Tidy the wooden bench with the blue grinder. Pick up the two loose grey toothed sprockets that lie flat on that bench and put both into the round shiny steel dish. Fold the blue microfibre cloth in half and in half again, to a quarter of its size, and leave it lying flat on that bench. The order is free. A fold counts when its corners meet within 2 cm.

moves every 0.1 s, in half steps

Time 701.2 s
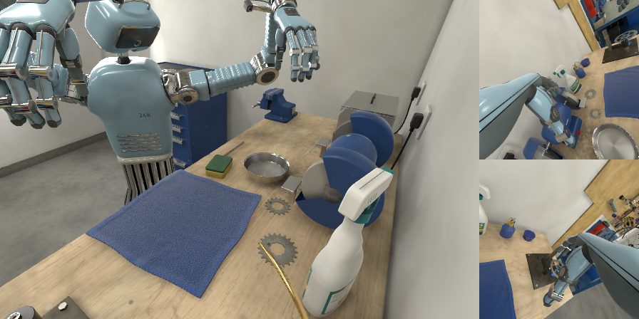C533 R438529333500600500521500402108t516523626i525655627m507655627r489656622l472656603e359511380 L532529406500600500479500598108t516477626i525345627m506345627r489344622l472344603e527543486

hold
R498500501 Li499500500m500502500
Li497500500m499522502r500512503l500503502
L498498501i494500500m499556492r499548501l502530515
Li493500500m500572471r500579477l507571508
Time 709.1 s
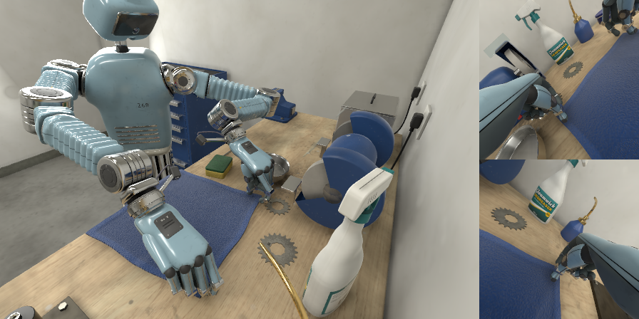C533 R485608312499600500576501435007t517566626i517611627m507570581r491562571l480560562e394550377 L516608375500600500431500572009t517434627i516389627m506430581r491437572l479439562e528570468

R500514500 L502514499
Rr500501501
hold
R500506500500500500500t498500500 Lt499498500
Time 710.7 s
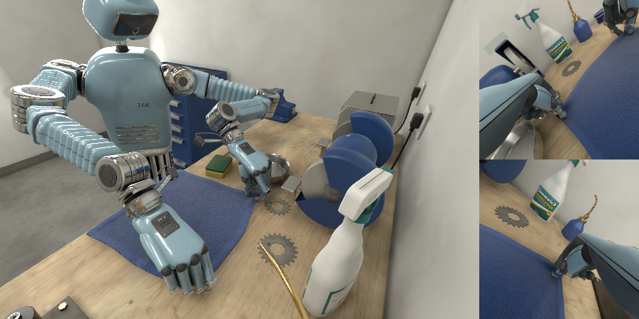C533 R483609314500600500576500435000t518573627i517602628m507568582r491563572l480561563e390549375 L514609377500600500431500572000t517429627i517397628m506431582r491437572l480439563e528571469

R494510506i501495500 Li501505500
Ri501495500 Li500505500
Ri500495500 Li500505500
Ri500494500 Li500506500
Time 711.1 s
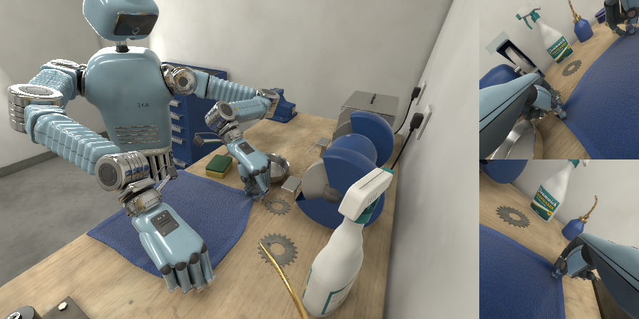C533 R482609314500600500576500435000t518573627i518598628m507568582r491563572l480561563e389548375 L514609377500600499430500572000t517429627i518401628m506431582r491437572l480439563e528571469

Ri500494500 Li500506500
Ri501494500 L497508504i500506500
Ri501494499 Li501506500
Rt499508498i501493497m500500499r500500499l500500499 Li501506500
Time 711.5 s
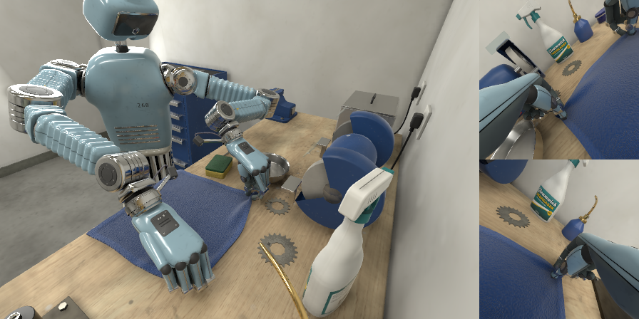C533 R482609314500600500576500435000t517572627i518593628m507568582r491563572l480561563e389548375 L514609377500600499430500572000t517429627i518406628m506431582r491437572l480439563e528571469

Rt500517495i503485494m500500496r500499496l500500497 Lt499501501i500502499
Rt500523491i504478490m500499496l501500496 Lt499492499i501510496m501500497r499500497l500500498
Rt501523491i504476489m500499496r499499496l501500496 Lt500485495i503519492m501501496r500501496l501500496
Rm501499496r499500496l501500497 Lt500481491i504523489m501501496
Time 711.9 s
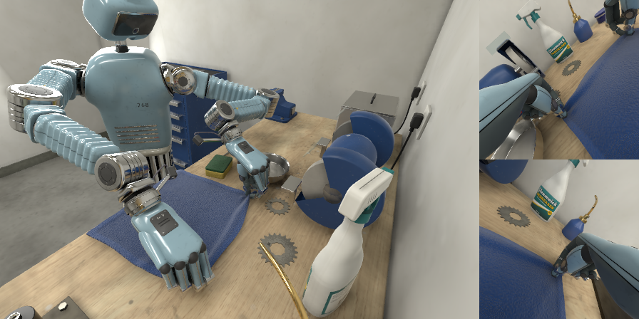C533 R482609315500600500576500435000t517576627i519593628m506570580r491562568l479561558e389549375 L513609378500600500430500572000t518426627i519409627m507433581r491438569l479439560e528571469

Rr500500496l501500497 Lt501479489i505526489m501501496r500500496l501500496
Rm501499496r500500496l501500497 Lt500479490r499500496l501500497
R503506496499500498500r500500496l500500497 L504504498499500498500i504524491m501501496r499500496l500500497
R511494494494500494500m500499496r499500496l500500497 L511494494494500494500r500500496l500500497
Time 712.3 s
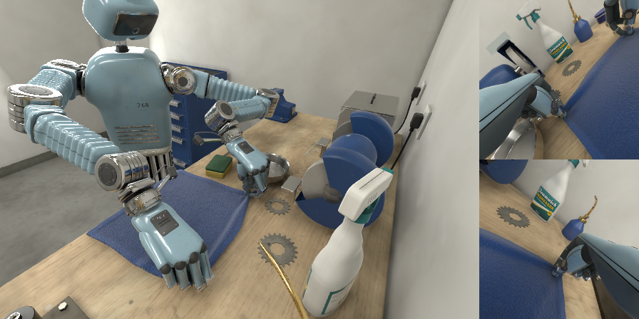C533 R482609314501600499576499435000t517576627i518593628m507571579r491562563l479561555e389549375 L514608377501600499431501572000t518427627i519411626m507434580r491438565l479439556e528571469

R519484492492500489500r499500496l500500497 L519484490490500490500m501501496r500500496l500500497
R526480488489500488500m500499496r500501497l500501497 L525480487489500488500r500500496l500500497
R530484488490500490500r500501498 L529484487489500488500r499499497l500499497
R530492488493500490500m500499496r500502498 L529492487490500490500
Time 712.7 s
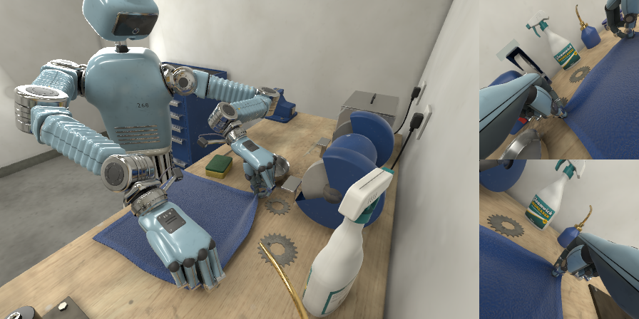C533 R489605311509599492576488436000t517576627i518593628m507571579r491562559l478562552e391549376 L520605374509599491431513571000t518427627i519411626m507434580r491438560l478438552e528570471

R524498489493500492500 L523496488492500493500r499498498
R512498493r499502499 L511498494l501500499
Rm501499496r499502499
Lr500498499
hold
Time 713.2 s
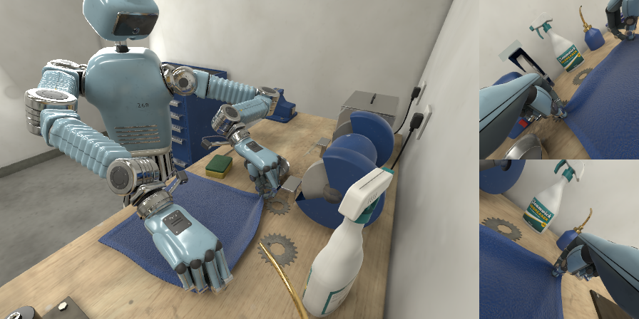C533 R491605310511599490575485436000t517576627i518593628m507572578r490565558l478562551e395551377 L522605373511599488431516571000t518427627i519411626m507434580r490436558l478438551e528570472

Rm500499496l501500499
R493494504 L493494504501500502500
R476474511501500502500m500499496 L476476511506502506500
R456456519t501521491 L458458518513504511500
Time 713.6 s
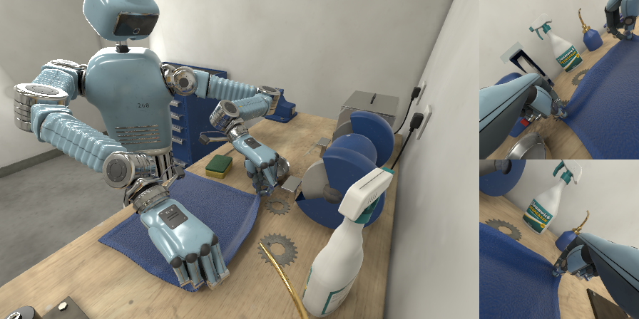C533 R488601312511599490575485436000t517576627i518593628m507572576r490565557l478562551e391548375 L519601374508599491432512572000t518427627i519411626m507434580r490436558l478438551e528569472

R441454530504500503500m500499496 L445454525520504516500
R434462533505500504500m500499496e422440483 L438460529522504520500e503468469
R430470535505500504500 L435468531523506522500e502472465
R427476537505498504500m500499496 L431476533525506521500e502466462
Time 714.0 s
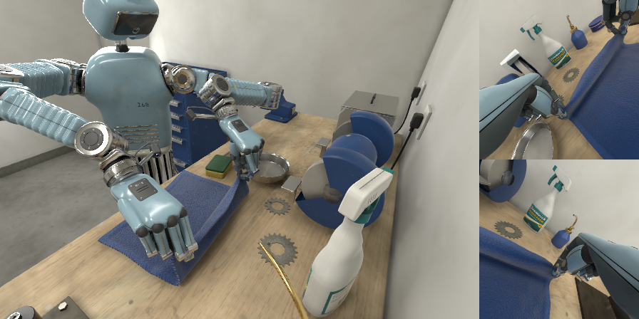C533 R474593319509599492575488435000t517576627i518593628m507572574r490565557l478562551e374536371 L505594381493599507434490575000t518427627i519411626m507434580r490436558l478438551e529562465

R424486537507498505500 L427488533528506521500e502456462
R424492536507500505500m500499496 L427494533528506521500e501456463
R425502538506500506500 L430500534526504522500e497462465
R427508537506500506500m500499497 L430508534526504522500e495468466
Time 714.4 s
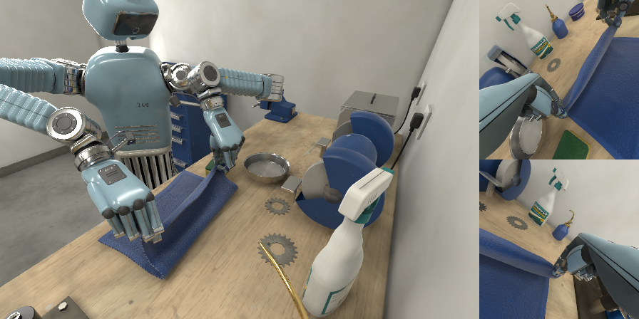C533 R458592327506600495576493435000t517576627i518593628m507572572r490565557l478562551e357530371 L488593389478594526441466573000t518427627i519411626m507434580r490436558l478438551e529554457

R430514535506500506500m500499497 L433514532526506522500e495476471
R433520532 L438520529524506519500e495488471
R441522530505498504500 L445524525523504517500e495506469
R448524526505498504500m500498498 L449526523519502515500e491518466
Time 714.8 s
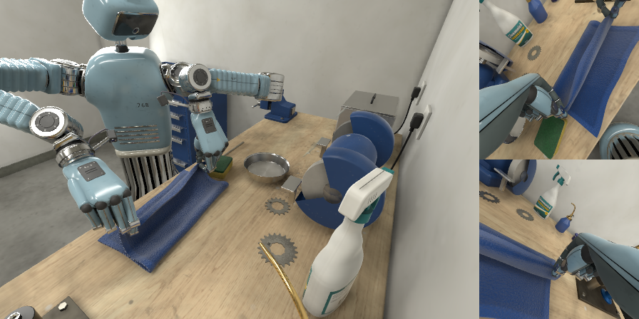C533 R444596334503600498576496435000t517576627i518593628m507572571r490565557l478562551e343530373 L475597396468584543449446567000t518427627i519411626m507434580r490436558l478438551e528552451

R455528522503500505500 L456528519517502514500e493520474
R462530518 L463530516513504511500e495512482
R469528514504500503500m500498498 L469530514512502509500e494504485
R473526513 L475526513510502506500e495508487
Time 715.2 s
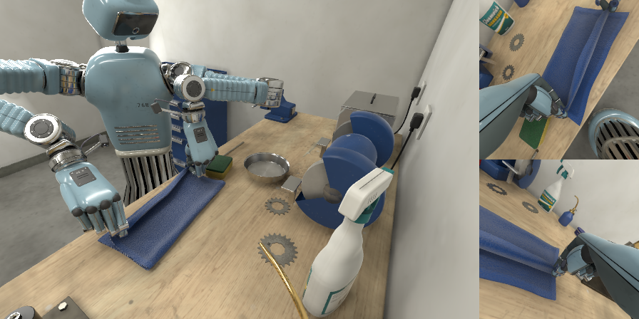C533 R436602338501600499576499435000t517576627i518593628m507572570r490565557l478562551e336532375 L467603400462577552454436562000t518427627i519411626m507434580r490436558l478438551e527554446

R479522511 L481522510507502505500
R486520508501500502500 L486520508505502504500
R493510504
hold
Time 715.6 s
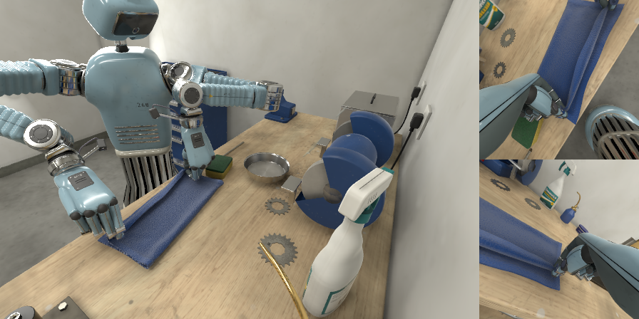C533 R434606339500600500576500435000t517576627i518593628m507572570r490565557l478562551e334534375 L464606401461575554456433561000t518427627i519411626m507434580r490436558l478438551e526557444

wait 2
Rt501520491i505477490m500499498 Lt500479491i504521491m501501497
R500498500t500512496i502489495m500498501r500498503l501499503 Lt499487497i501508497m501500498r500500502l501500502
R500494500t500499499i500508499m500497507r500499505l501499504 L498496501t498499500i498488501m500498500r500501506l502503506
R500492500t500494500i498518500m500498506r500500508l501499507 L498494501t497512500i497478501r500501511l501501507
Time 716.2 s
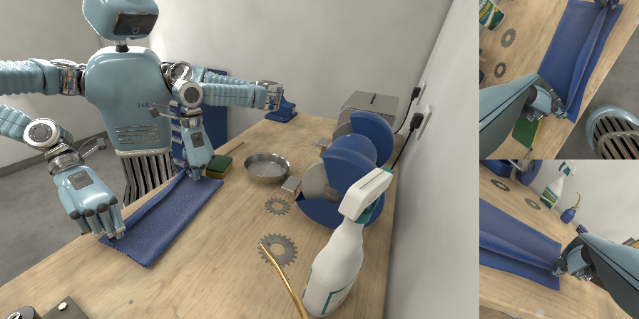C533 R434605339500600500576500435000t517576627i518598627m507570573r490563561l479561554e334534375 L464606401461575554456433561000t518426627i518405626m507432581r491437562l479440555e526557444

R500492500t499490499i498519500m500497509r500500507 L500492500t498509499i498477501m500499500r500501509
R500490500t499490500i498514500r500500504 L500490500t498511500i498481500r500500506l500500503
R498488501t500495500i500504500m500500504r500500503l501500502 L500490500t500501500i499486500m500499501l501500502
R496486502t500499501i500499500r500500503l501500502 L498488501t501500500r500500502l501500502
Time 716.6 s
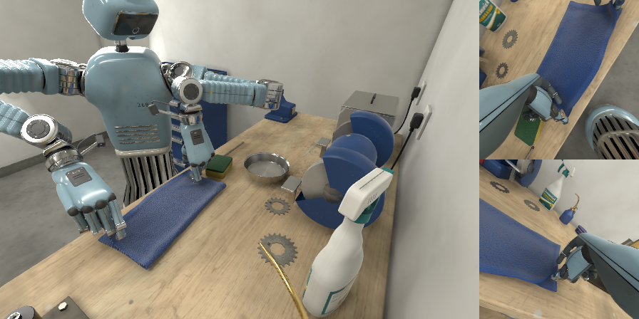C533 R433603339500600500576500435009t516566627i516614627m507568581r491563567l479561559e334532375 L464604402461575554456434561014t516438629i516383627m507431582r491437570l479439560e526556444

R493482504l501500502 L496482502t501496499l501500502
R492476507t500502499r500500503l501500502 L496476502t501494497i500499500l501500502
R492470507t500503498l501500502 L496470502t499497498i500504500l501500502
R491468505t499501499r500500502 L495468503t499499499i500507500e499474494
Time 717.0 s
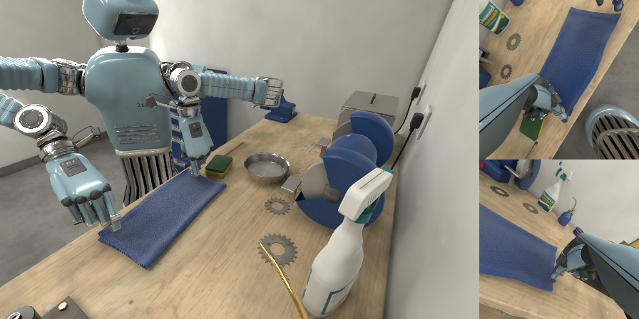C533 R432597340500600500576500435010t517565627i516613627m507570582r491563571l479561562e332529377 L463598402461575554456434561011t517434627i516383627m507430582r491437571l480440562e526553443

R493474504t499501499 L495472503e502468499
R495480503 L496480502i500504500e500474500
R496490502 L500490500
L500496500
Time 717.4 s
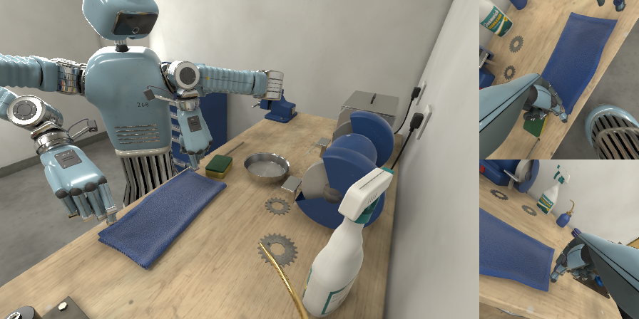C533 R431594341500600500576500435010t517565627i516612627m507570581r491563571l479561562e330526379 L463594402461575554456433561009t517435627i516388627m507430582r491437571l480439563e526548442

R500500500
hold
L500498500500502500500
R500494500500508500500 L500490491495512498500
R500492500500516500500 L499480482490524494500
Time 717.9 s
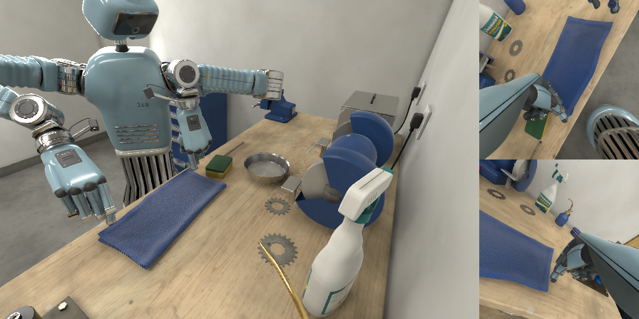C533 R431593340500600500574500432010t517565627i516612627m507570581r491563571l479561562e330526378 L463593401466576555460436565009t517435627i516388627m507431582r491437571l480439563e526548442

R500492500501518502500 L503478471488532495500
R499494498501518502500 L504482461486532496500
R502496499501518502500 L505484454485532497500
R500498500501516502500 L505484450486532499500
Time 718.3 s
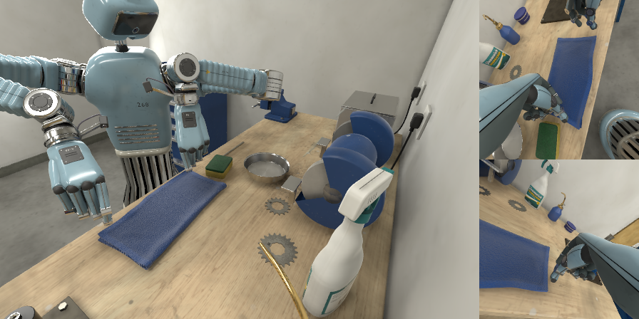C533 R431592340499600501564501423010t517565627i516612627m507570581r491563571l479561562e333525377 L465589392482583553476444579009t517435627i516388627m507431582r491437571l480439563e525548440

R499498498501516502500 L503488446487532500500
R499500498501518502500 L503490442487532500500
R501502497500518500500 L503492439487530500500
R501502497500518500500 L502492437485530501500t500500499m499500500
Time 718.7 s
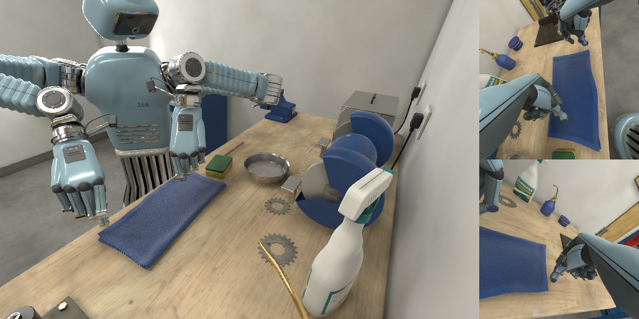C533 R431592339499600502552502415010t517565627i516612627m507570581r491563571l479561562e337525376 L466587378494587548497452588009t517435627i516388627m507431582r491437571l480439563e524550437

R499502498501518502500t500501500 L500494436483532502500
R499502498501518502500 L497496436483532502500
R499506498500518500500 L498498433485530501500t500502500
R499506498500518500500 L495498432484530504500
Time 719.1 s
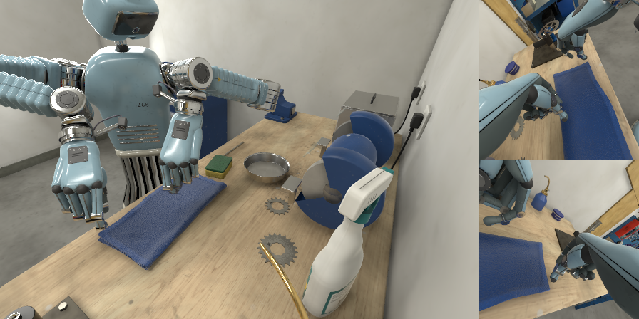C533 R430593339499600502540503408009t517565627i516612627m507570581r491563571l479561562e341526375 L466587363503592538520462590008t518433626i516388627m506430582r491437571l480439563e522554432

R499508498500518500500 L492500431484530504500t499502500
R499508498500520500500 L492504434484530504500m501501500
R499510498500520500500e527498495 L489506433483530507500
R499510498500520500500 L486508432483530507500
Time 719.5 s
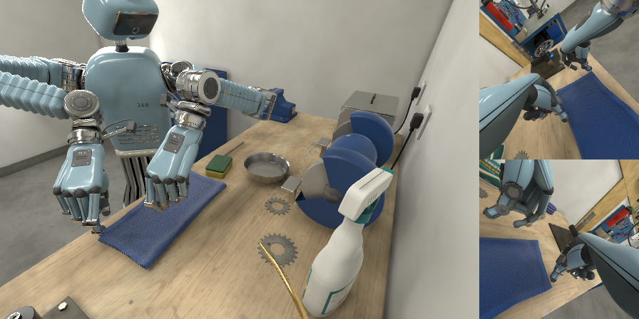C533 R430595338499600503526503403009t517565627i516612627m507570581r491563571l479561562e347526373 L464588347507596526542473587008t517434626i516388627m506431582r491437571l480439563e518558426

R499510498498522501500 L483512434483530507500
R499512498498522501500 L479516436481530508500
R500516500497522499500 L477522440481528508500
R500516500497522499500 L472528445481528508500
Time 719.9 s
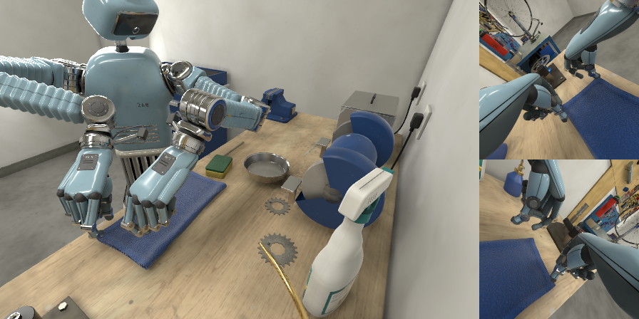C533 R430598338500600501509501400009t517565627i516612627m507570581r491563571l479561562e353528372 L460592332506599512562486577008t517434626i516388627m507431582r491437571l480439563e512564419

R499518498498522501500 L470536453482528510500
R497518499498520501500 L469542464482526510500
R498516501498516501500 L476542481487520509500
R501512502500512500500m499500500 L484536495492514507500
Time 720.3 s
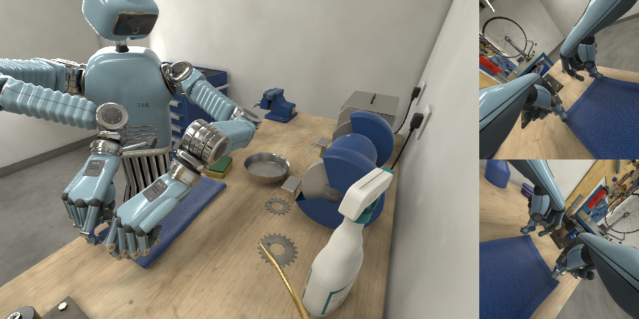C533 R430602338500600500495500400009t517565627i516612627m507570581r491563571l479561562e360531371 L454601325501600501576499566008t517434626i516388627m507431582r491437571l480439563e506572415

L491522500495508503500
hold
Rm500499500
hold
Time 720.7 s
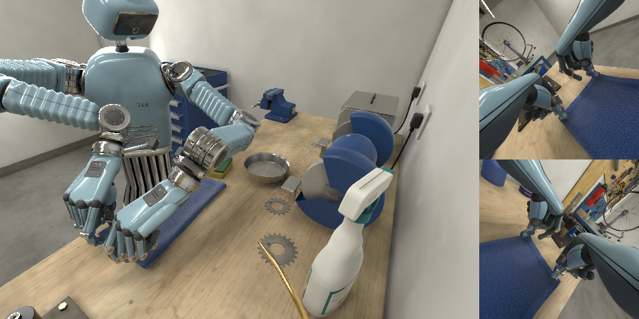C533 R430602338500600500493500400009t517565627i516612627m506570581r491563571l479561562e361532371 L453602325500600500577500564008t517434626i516388627m507431582r491437571l480439563e505574415

R498502501t499500500m501499500 L501502502
R500516504 L500516504
R501530506 L499528507
R503532505 L501532506t500501500
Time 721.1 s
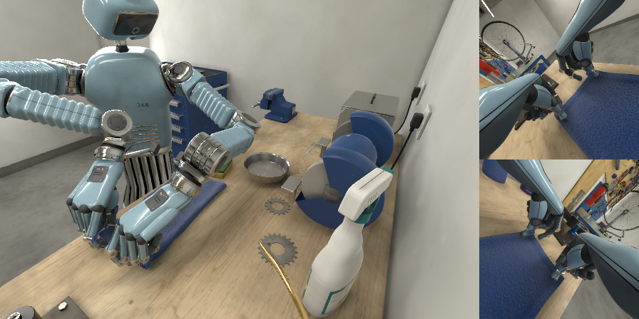C533 R430607338500600500493500400009t517565627i516612627m507569581r491563571l479561562e362534370 L453607326500600500577500564008t517434626i516388627m507431582r491437571l480439563e505576416

R503526505 L500528504
R500516504 L499516503t499501500
R499510503
Lt499501500
hold
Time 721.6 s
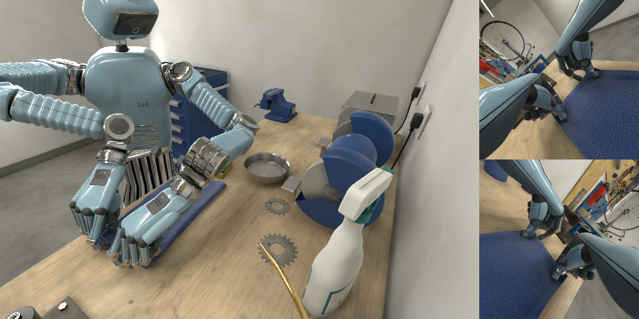C533 R431608339500600500493500400008t517566627i516612627m507569581r491563571l479561562e363535370 L453608326500600499577500564008t517434626i516388627m507431582r491437571l480439563e505578417

Rt499502501i500495500 Lt499497501i500505500
R499510503t499507500 L504510503t499495500
R500510504i500495500 L505510504i501505500
R500510504t500504500i501495500 L504510503t500498501i501505500
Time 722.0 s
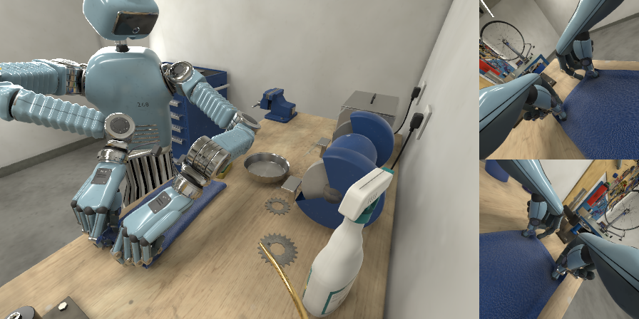C533 R431608340500600501493501400002t516570627i516608627m506569581r491563571l479561562e363535370 L454608327500600499577500564003t516431627i516392627m507431582r491437571l480439563e505578418

R498510505t500500501i501495500 L504510503
R498510505i500495500 L505510504i500504500
R500510504i500495500 L505512504t499501500i500504500
R501512506 L505512504i500504500
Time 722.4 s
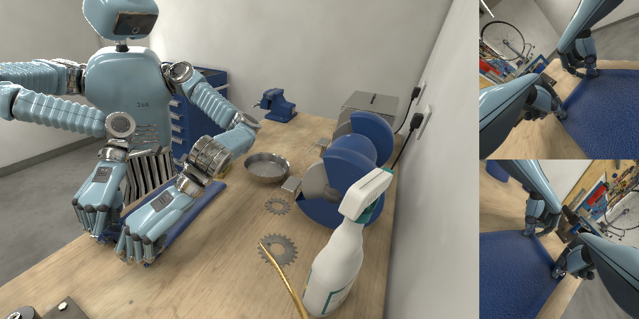C533 R431608341500600500493500400000t517573628i517604628m506567582r491563571l479561562e363535370 L455608327500600499577500564000t517428627i517395627m506433582r491437571l480439563e506578418

R501512506t499497500i501495500 L506512506i500504500
R501512506i501495500 L506512506i501505500
R501512506i501495500 L506512506
R501512506i500495500 L505512504i500505500
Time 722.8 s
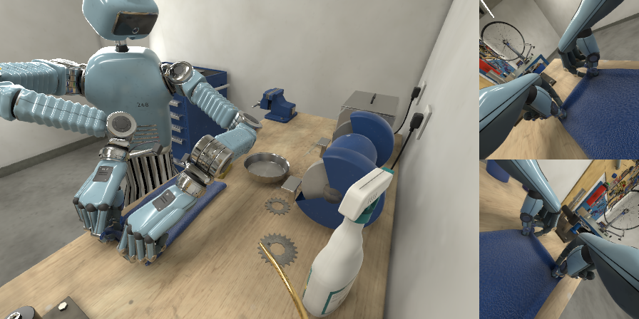C533 R431608342500600500493500400000t517574627i518601628m506568582r491563571l479561562e363535370 L455608328500600499577500564000t517427627i518398627m506432582r491437571l480439563e507578419

R501512506i500494500 L506512503i500505500
Li500505500
R501512506i501494499 Li500505500
Ri501494499 Li500505500
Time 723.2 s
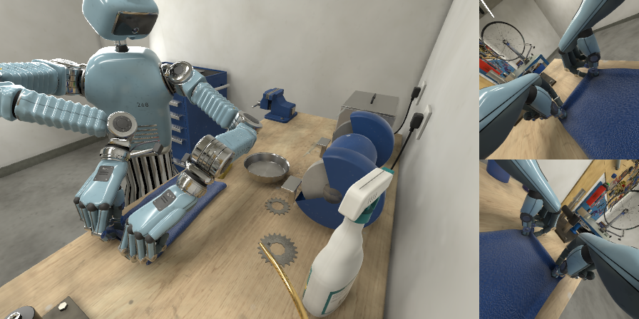C533 R431608342501600500493500400000t517573627i518598628m507568581r491563571l479561562e363535370 L455608328500600499577501564000t517427627i517400628m507432581r491437571l480439563e507578419

Li501506500
Ri500494500
R497512504t499503500i500495499 Li501506499
Rt500514496i502486495m501500497r500500497l501500497 Lt499501501i500502499
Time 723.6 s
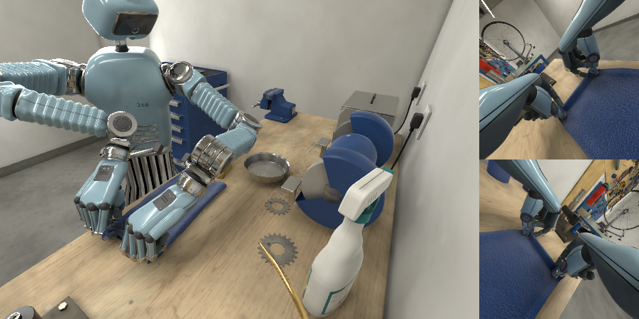C533 R431608342501600500493500400000t518574627i518596628m507569581r491563571l479561562e363535370 L455608328500600499577501564000t517428627i518402628m507432581r491437571l480439563e507578419

Rt500521492i504477490m501499496r500499496 Lt500489497i502511496m500499498r499500498l500500498
R498512501t501523490i505475489l501500496 Lt500481493i503520492m501501496r500501496l501500496
Rm500499496r500500496l501500496 Lt501478490i504525490m501501496
R500504500r499500496 L503504501t501479491m501501496r500500496l501500496
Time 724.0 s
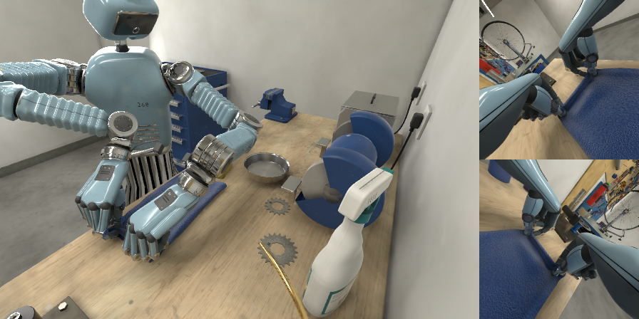C533 R431608343500600500493500400000t518577627i518595627m507570580r491563566l480561557e364535370 L456608329500600499577500564000t517423626i518405626m507430580r491438568l480439559e507578420

R502486504m500499496r499500496l500500497 L502486504m500501496r499500496l501500497e508486502
R505472509i505476490m500499496r499500496l500500497 L505472509m500501496r499500496l501500497
R507468512r500500496l500500497 L506466515m500501496r500500496l500500497
R507476512r500500496l500501497 L506474515r500500496l500500497
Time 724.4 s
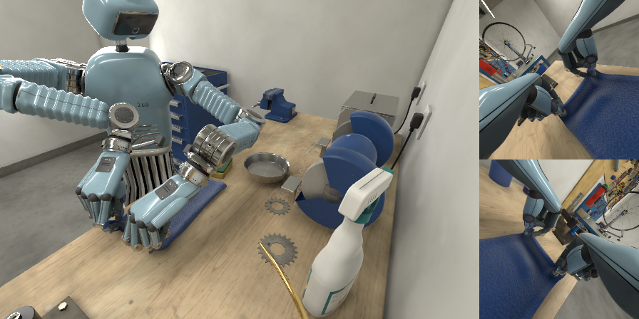C533 R432603344500600500493500400000t518577627i518595627m507570580r491562561l479561554e364532371 L457603331500600499577500564000t517423626i519405626m507429579r491439563l479439555e509575421

R504488507m501499496r500501497l500501497 L504490507m501501496r500500496l500500497
Lr499499497l500499497
R500500500r499502498
Lm500501496r499498498l500499498
R506490511r499502499 L506490511
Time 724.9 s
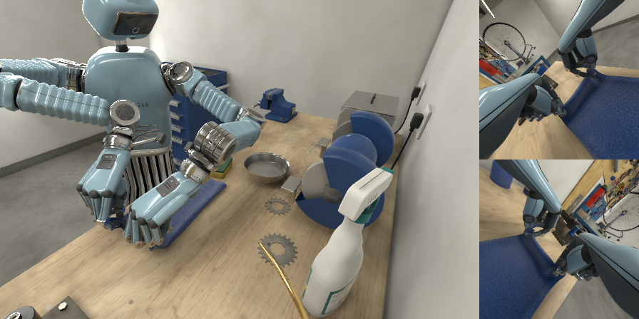C533 R433602345500600500493500400000t518577627i518595627m507570579r490564558l478562551e365531371 L457602331500600500577500564000t517423626i519405626m507429578r490438559l478438551e510574421

R515470533 L516470530r500498499
R528456551498502501500r500501499 L527456549m500501496r500498499
R535458565m500499496 L533456564500502500500
R539466572500502500500e560466518 L538466570m500501496e522490529
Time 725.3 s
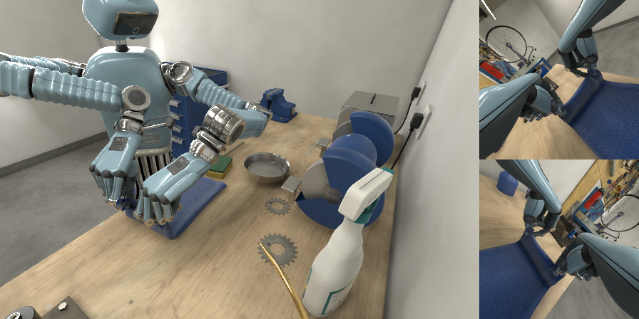C533 R438594355500600499492499400000t518577627i518595627m507570579r490565558l478562551e372527373 L462594341500600499577500564000t517423626i519405626m507429576r491436558l478438551e517571429

R539476577e568456529 L540474574503502501500m501501496e541482567
R541486580e575452537 L540484578
R544494581m500499496e580450547 L541492580501502502500m500501496
R542500577501502502500e579460550 L542500577
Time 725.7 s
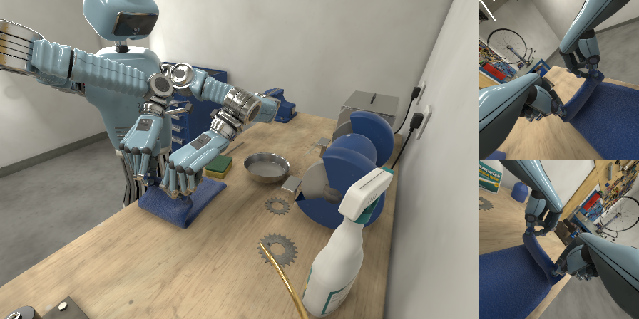C533 R448591372500600499492499400000t518577626i518595627m507571579r490565557l478562551e388516381 L471590358500600499578500563000t517423626i518405626m507429574r491436558l478438551e525567446

R538508575e571492539 L540508574m500501496
R537514569e562520526 L535514570502502499500m500500496
R533520562502500499500e555528522 L533520562
R529524557 L529524555503502501500m500501497
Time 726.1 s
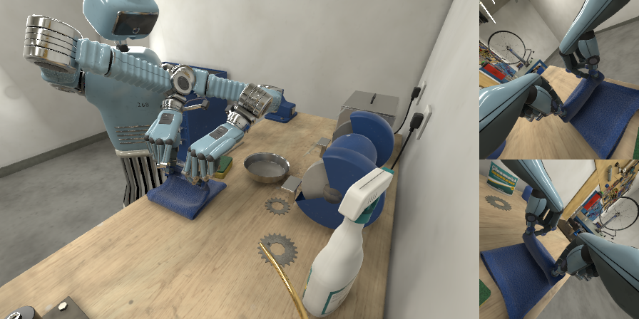C533 R456594387500600500490500400000t518577626i518595627m507571579r490565557l478562551e403518388 L479593373500600499578500562000t517423626i518405626m507428570r491436558l478438551e529564463

R525526550500502500500 L524526548
R522528540 L522528540
R517528532 L518528533502502499500m500502498
R512528526e522534506 L512528526
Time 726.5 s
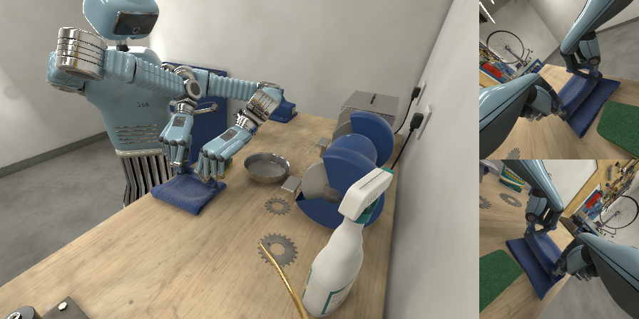C533 R461600397499600499489499401000t518577626i518595627m507571579r490565557l478562551e412523394 L484599382500600500579500562000t517423626i518405626m507429569r491436558l478438551e529565474

R509526520e517542502 L508526519
R507520512502500499500e512534501 L507520512
R503508505e504518498 L504508507
Re499504498
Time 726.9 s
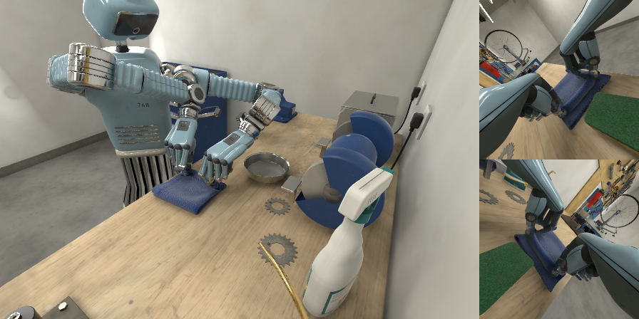C533 R463604400500600500489500401000t518577626i518595627m507571579r490565557l478562551e415530394 L486603385500600500579500561000t517423626i518405626m507429569r491436558l478438551e529566478

hold
hold
R496494497e498490501 L498494496
R494488494e492474502 L494486494
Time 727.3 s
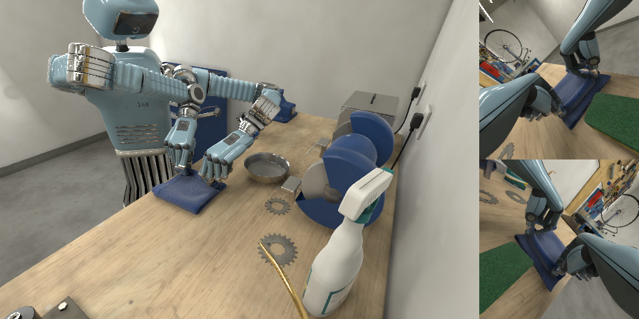C533 R462603400500600500489500401000t518577626i518595627m507571579r490565557l478562551e414529394 L486602385500600500579500561000t517423626i518405626m507429569r491436558l478438551e529566477

R493490490e492472502 L493488492
R491496487e493482499 L493496492
R493506490e494492497 L494508494
R494510494e499502498 L495512496
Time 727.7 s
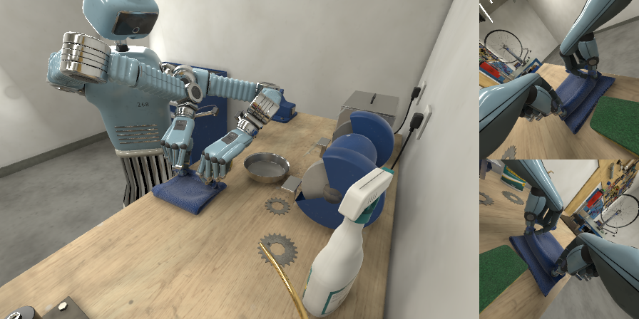C533 R461603397500600500489500401000t518577626i518595627m507571579r490565557l478562551e413525394 L485602383500600500579500561000t517423626i518405626m507429569r491436558l478438551e529566475

R497508499 L499510498
L499502498
R498502501
hold
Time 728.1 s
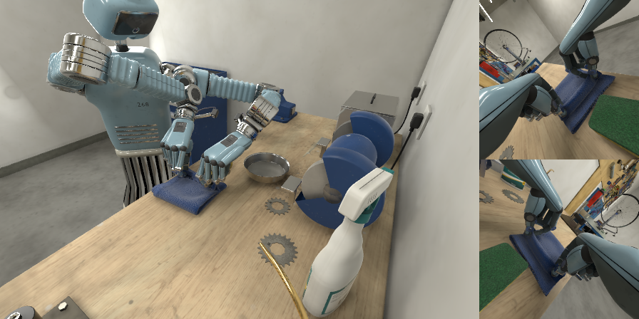C533 R461604397500600500489500401000t518577626i518595627m507571579r490565557l478562551e413525394 L484603383500600500579500561000t517423626i518405626m507429569r491436558l478438551e529566475

hold
hold
R492478489e488464504 L492478489
R484456475e474440503 L485456476
R481446469e466430505 L482446471
